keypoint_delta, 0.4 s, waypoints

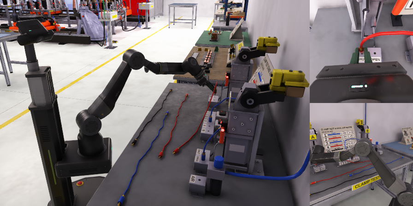R 368 604 1507, 70 70 -14, -19 0 -98, 14. Base. Camera 1548, 0 42 91, 100 1 0

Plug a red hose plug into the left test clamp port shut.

R498521501500497485506497513 B500500500
